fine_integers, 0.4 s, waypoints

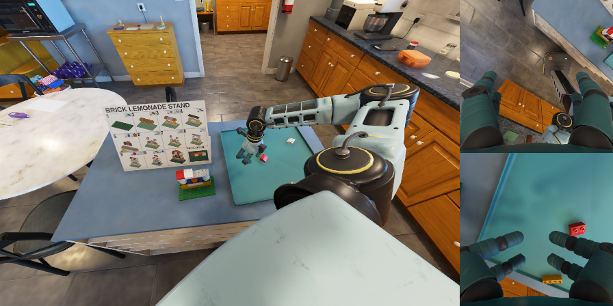R 347 -382 88, 0 1 -100, 2 -100 -1, 30, tips 19 -23 109, 19 23 109, -19 23 109, -19 -23 109. L 354 353 565, 0 0 -100, 0 -100 0, 112, tips 19 66 131, 19 -66 131, -19 -66 131, -19 66 131. Base. Head -41 52. Camera 108 -50 646, 46 -40 -79, -66 -75 0
34718,-38192,8820,-31307,-382,-17,2998,1851,-2298,10937,1857,2320,10893,-1857,2301,10908,-1857,-2309,10888,35408,35325,56509,31401,4,-34,11170,1857,6605,13107,1857,-6612,13103,-1857,-6613,13102,-1857,6606,13105,0,0,0,-7218,9151

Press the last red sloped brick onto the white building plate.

31438,-48459,4115,-31120,-4346,-52,2988,1852,-2285,10931,1857,2355,10899,-1857,2373,10929,-1857,-2298,10894,35440,35263,56507,31402,4,-45,11170,1857,6605,13107,1857,-6612,13103,-1857,-6613,13102,-1857,6606,13105,-3,-15,-4,-7190,9150
